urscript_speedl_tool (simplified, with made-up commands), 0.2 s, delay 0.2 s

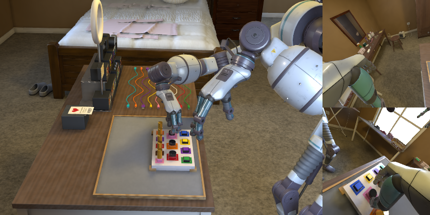R 63 878 1513, 0 100 0, 35 0 -94, 44, tips 22 26 153, 33 90 155, 9 91 154. L 155 530 937, 0 100 0, 74 0 67, 119, tips 22 14 152, 30 -130 154, 6 -130 154. Camera 962, 1 46 89, 100 -2 0

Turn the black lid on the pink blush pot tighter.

right: speedl(in_tool([0.001, -0.001, 0.021, 0.00, 0.00, 0.00]), a=5)
right: rq_move(161)
right: set_thumb([0.000, 0.000, 0.000])
right: set_index([0.000, 0.000, 0.000])
right: set_middle([0.000, 0.000, 0.000])
left: speedl(in_tool([0.000, 0.000, 0.000, 0.00, 0.00, 0.00]), a=5)
left: rq_move(0)
left: set_thumb([0.000, 0.000, 0.000])
left: set_index([0.000, 0.000, 0.000])
left: set_middle([0.000, 0.000, 0.000])
